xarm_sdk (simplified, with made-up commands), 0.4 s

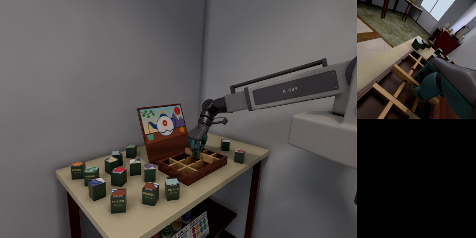R 449 328 45, -5 2 -100, -48 88 4, 5, tips 14 39 122, 23 59 122, 6 57 122, -8 28 64, -17 31 56. Base. Camera -277 740 390, 90 -38 -22, -38 -92 4
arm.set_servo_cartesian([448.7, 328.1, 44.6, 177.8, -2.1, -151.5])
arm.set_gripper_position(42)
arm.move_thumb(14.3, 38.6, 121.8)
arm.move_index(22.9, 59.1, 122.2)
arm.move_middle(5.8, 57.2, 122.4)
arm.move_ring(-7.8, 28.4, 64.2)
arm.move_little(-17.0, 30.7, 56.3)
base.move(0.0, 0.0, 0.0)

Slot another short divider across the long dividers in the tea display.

arm.set_servo_cartesian([448.7, 327.9, 39.3, 178.2, -3.1, -151.5])
arm.set_gripper_position(0)
arm.move_thumb(17.3, 66.6, 106.8)
arm.move_index(20.9, 45.1, 117.2)
arm.move_middle(4.8, 42.2, 114.4)
arm.move_ring(-8.1, 28.5, 62.6)
arm.move_little(-16.6, 30.9, 57.7)
base.move(-0.1, -0.1, 0.0)
